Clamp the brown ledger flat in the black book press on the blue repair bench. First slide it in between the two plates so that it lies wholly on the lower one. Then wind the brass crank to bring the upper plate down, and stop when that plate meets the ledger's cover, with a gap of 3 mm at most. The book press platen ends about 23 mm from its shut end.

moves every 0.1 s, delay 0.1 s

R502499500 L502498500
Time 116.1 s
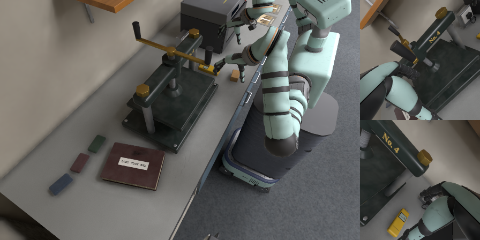C555 R558644466500600500413500549081t513490603i518589604m503590605e620593518 L545629391500600500587500451080t513510603i518411604m503410605e577635326

L493508495501499501500
R502498501 L479522486502498501500
R501498500 L470531480503497501500
L468533478504496502500
L468533478504496502500
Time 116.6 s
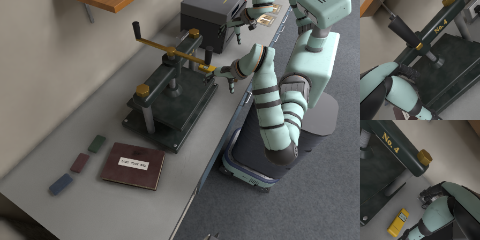C555 R558644466501600500413501548081t513490603i518589604m503590605e620593518 L535640384499600504589503454080t513510603i518411604m503410605e579643323

L468533479503497502500
L468533480503497503500
L469533480503496503500
L469534479503496502500
L468534479504497502500e497535507
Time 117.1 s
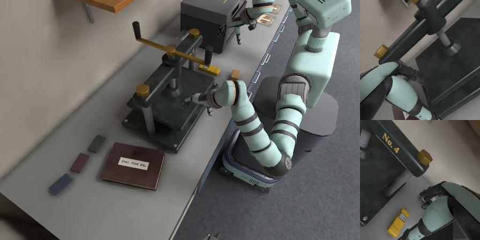C555 R558644466501600500413500548081t513490603i518589604m503590605e620593518 L518657374496599510591508460080t513510603i518411604m503410605e582662321

L468532480503497502500e494534510
L469530483503496502500e493529511
L468527486503496503500
L467525489502497503500
L466523493502497502500
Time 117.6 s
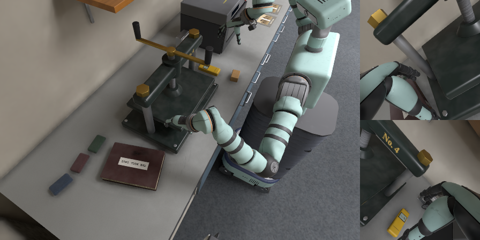C555 R558644466501600500413500548081t513490603i518589604m503590605e620593518 L498677363492598517593513467080t513510603i518411604m503410605e579677325

L464522497502497502500
L462520500502498502500
L461519503502498502500
L460517506502497502500e472508526
L460514508e471505529
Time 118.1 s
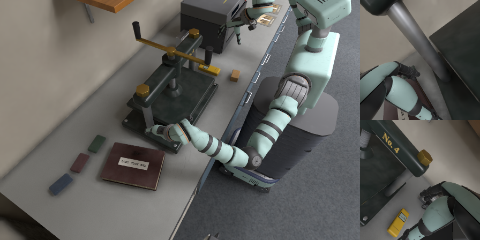C555 R558644466501600500413500548081t513490603i518589604m503590605e620593518 L476689362491597521594515471080t513510603i518411604m503410605e568682334

L461513510501498502500
L461512510501498502500
L461513509502497502500
L461513509502497503500
L472508507
